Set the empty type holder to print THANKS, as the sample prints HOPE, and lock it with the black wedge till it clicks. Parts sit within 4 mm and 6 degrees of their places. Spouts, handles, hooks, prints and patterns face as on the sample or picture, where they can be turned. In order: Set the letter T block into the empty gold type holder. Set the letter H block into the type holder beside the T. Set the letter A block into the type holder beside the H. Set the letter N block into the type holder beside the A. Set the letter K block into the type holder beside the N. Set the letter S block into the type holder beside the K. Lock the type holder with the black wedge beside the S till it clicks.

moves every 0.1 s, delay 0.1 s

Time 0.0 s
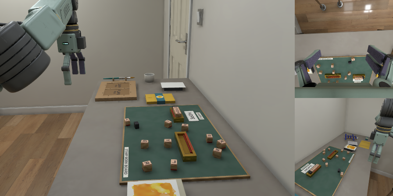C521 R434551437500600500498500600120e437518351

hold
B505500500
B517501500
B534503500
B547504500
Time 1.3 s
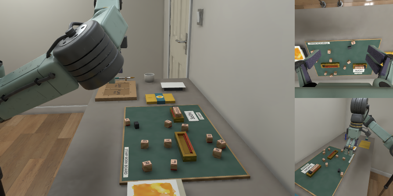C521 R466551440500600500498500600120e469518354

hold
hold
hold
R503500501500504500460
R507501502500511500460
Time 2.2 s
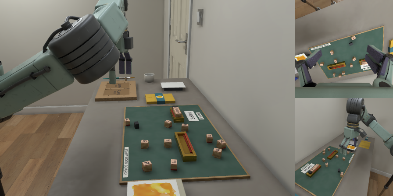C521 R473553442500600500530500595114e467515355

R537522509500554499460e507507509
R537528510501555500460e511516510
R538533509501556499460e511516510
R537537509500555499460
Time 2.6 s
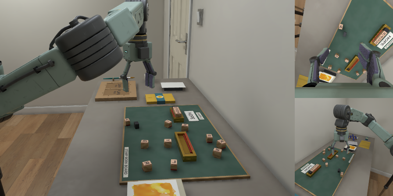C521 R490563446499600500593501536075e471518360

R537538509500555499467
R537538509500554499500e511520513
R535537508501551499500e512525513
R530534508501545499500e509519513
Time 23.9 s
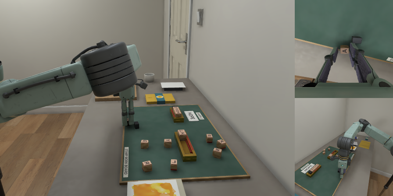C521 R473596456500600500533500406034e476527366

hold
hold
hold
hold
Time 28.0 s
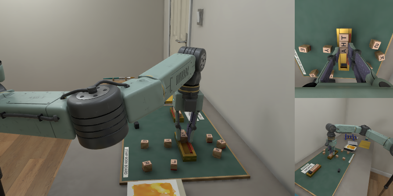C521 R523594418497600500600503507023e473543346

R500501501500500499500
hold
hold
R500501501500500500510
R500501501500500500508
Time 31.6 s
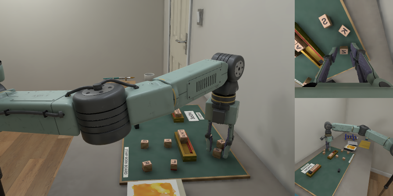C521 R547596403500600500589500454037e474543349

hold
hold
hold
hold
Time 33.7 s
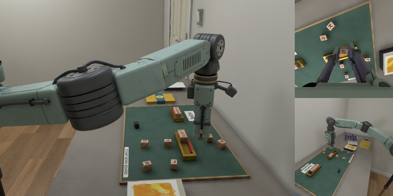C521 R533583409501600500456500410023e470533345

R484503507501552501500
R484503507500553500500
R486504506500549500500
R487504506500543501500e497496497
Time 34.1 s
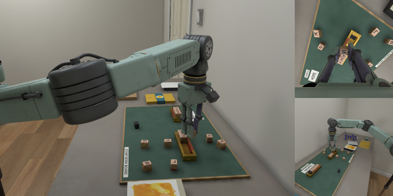C521 R527585412500600500407500464023e468529343

R492503504501529501500
R496503502500516500500
R498502501500508500500
hold
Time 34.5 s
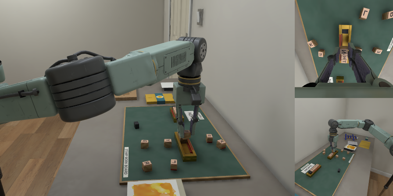C521 R524586413500600500400500492023e468529342

hold
hold
R499506500500500495500
R497512500500500491500
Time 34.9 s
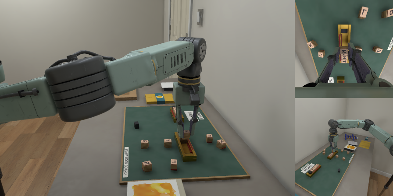C521 R524587413502600500400502494023e467529341

R497512500501500492500
R498508501501500495500
R498505501
R498504501
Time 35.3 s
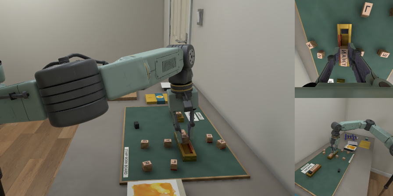C521 R523591413511599501401511494023e465529338

R499504500500500501500
R500505501500500503500
R501505501499500507500
R502504502499500510500
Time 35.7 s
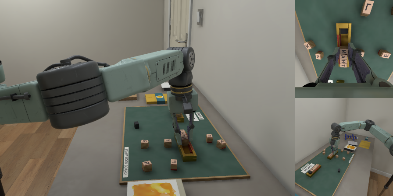C521 R523593414507600501400507494023e467531339

R502502502499500508500
R501501501
hold
hold
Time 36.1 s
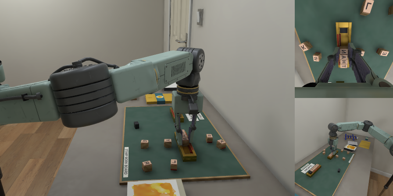C521 R524593414500600500400500494023e469532342

hold
R500500501500500500510
R500500501500500500508
hold
hold
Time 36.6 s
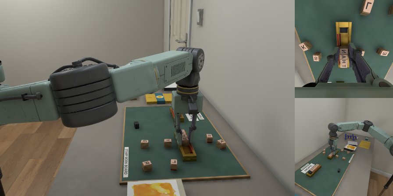C521 R524593414500600500400500494028e469532343

hold
hold
R500496500
R500488500
R502483499500496500503
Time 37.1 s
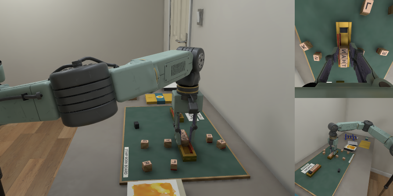C521 R524591414500600500400500494031e469531343

R506483499500489500500
R512488500499478500500
R518494500498465500500
R523498500497455499500
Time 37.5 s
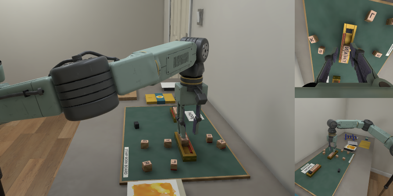C521 R528586414500600499407499464034e470530346

R526500499497450499500
R526501499497449499500
R526502500498448498500
R526503500498448497500
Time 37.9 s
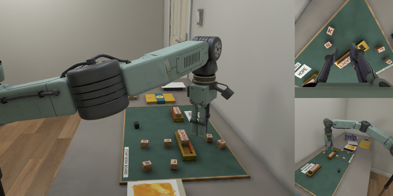C521 R539586414503600496454498411034e474533352

R527503500498447497500
R526504500499450497500
R524505500500453497500
R518504500500463497500
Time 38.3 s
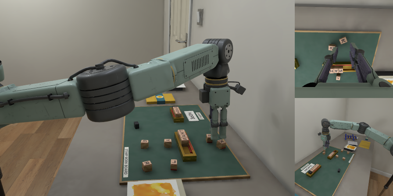C521 R550588414508600499523497403034e476536356

R512503500500476498500
R506502500500489499500
R502501500500496499500
hold
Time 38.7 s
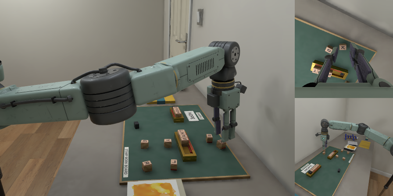C521 R553589414510599501545497411034e476538357

hold
hold
R499508500
R499516500
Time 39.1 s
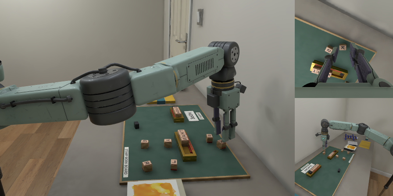C521 R553590414511599501545496411034e476538357

R500520500
R500517500499501500500
R500509501
R500503501500500500500
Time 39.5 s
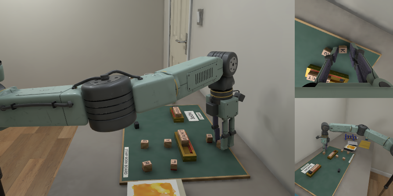C521 R553596414511599500544496410034e476541356

hold
R500500499500500500466
hold
R500500500
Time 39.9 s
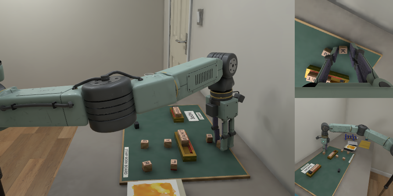C521 R553596414511599500544496410033e477541356

hold
hold
hold
hold
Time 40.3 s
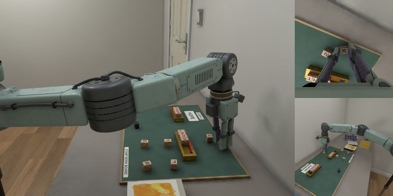C521 R553596414511599500544496410023e477541356

hold
hold
hold
R500490500
R499480500
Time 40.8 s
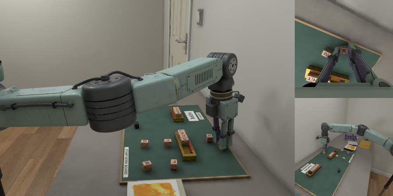C521 R553596414511599500544496410023e476541356

R498473500500498500500
R495475499500494500500
R485482497500481500500
R473490494500467501500
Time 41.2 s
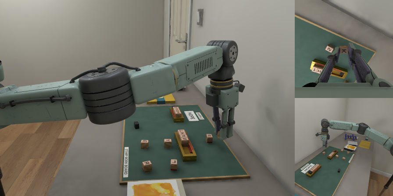C521 R552587414511599501548496412023e476536356

R461497492500454501500e486507463
R455502491500448501500
R454505491500446501500
R459505492500451501500
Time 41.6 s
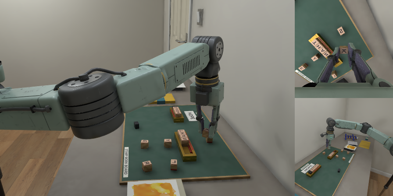C521 R537585411509599506589495454023e470538342

R472505495500466501500
R484504497500481501500
R494502499500492501500
hold
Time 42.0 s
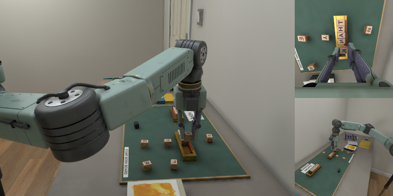C521 R525586408504599510600495504023e466541334

R500500500500500501500
hold
hold
R501506500500500502500
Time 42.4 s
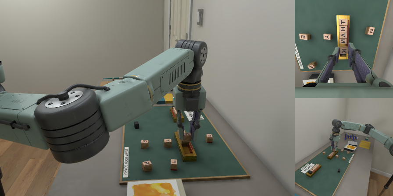C521 R524586408503599510600496506023e466541334

R502512500499499505500
R502513501499499506500
R502510501500500505500
R501506500
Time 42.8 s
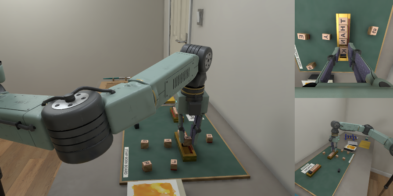C521 R525590409497600509600502507023e467543336

R500504500
R498502501
R497501500
R497502501500500498500
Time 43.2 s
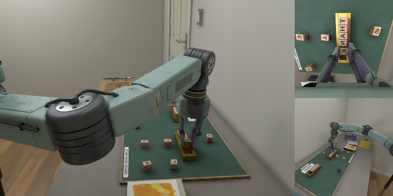C521 R525592409495599510600504507023e468544336

R498504501500500496500
R499505502500500495500
R499504502501500495500
hold
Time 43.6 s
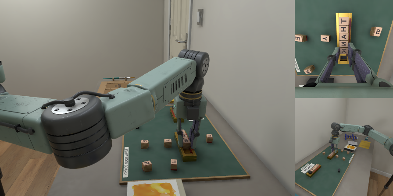C521 R524593409500600509600499507023e467545334

hold
hold
R500500500500500499510
R500500500500500499508
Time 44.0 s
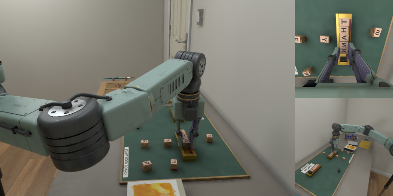C521 R524594409503599510600496507023e466545333

hold
hold
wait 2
R500496500
R500488500
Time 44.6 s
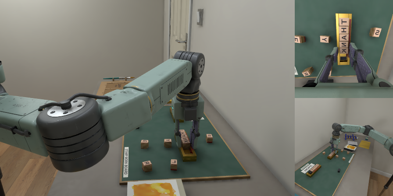C521 R524594409504599510600496507031e466545333

R502482501499504500507
R505482503499511501500
R511487507499523501500
R517493511498537501500
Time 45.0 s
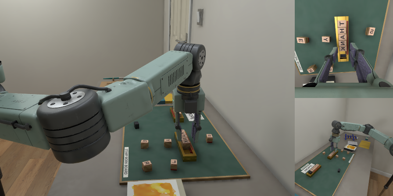C521 R525588410504599509600496500038e466541335

R521498514497548502500
R523501516498553502500
R524502516498554502500
R524503516499554503500
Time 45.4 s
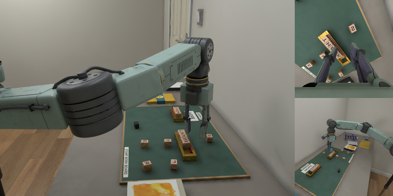C521 R534586416505600502574498433038e473535349

R523504515500552503500
R521505514500549502500
R516504511500539501500
R510502507500524500500
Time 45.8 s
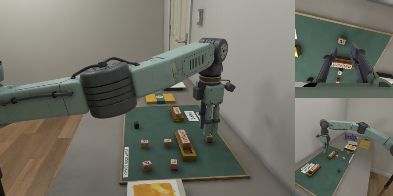C521 R544588422500600500511500401038e477535363

R505501503500512500500
hold
hold
hold
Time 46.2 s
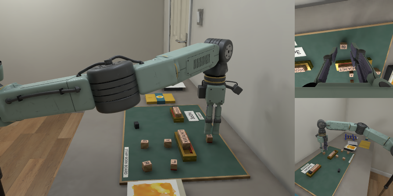C521 R545589424500600499494499400038e478535365

R500509500
R500517501
R500520500501500500500e502514496
R500517500
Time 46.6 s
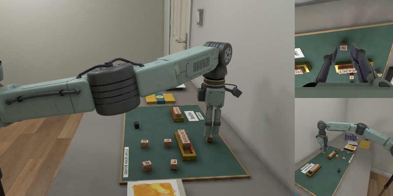C521 R546593424500600500495500400038e478539364

R500510500
hold
R500500500
R500500500500500500462
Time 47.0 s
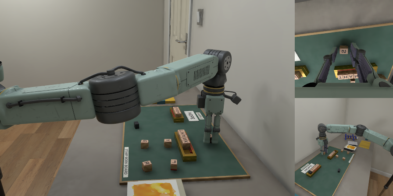C521 R545596424500600500494500400038e478540363

R500501500
hold
hold
hold
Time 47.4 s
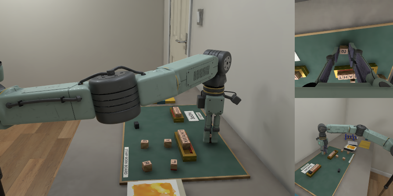C521 R546597424500600500494500400024e478540363

hold
hold
hold
hold
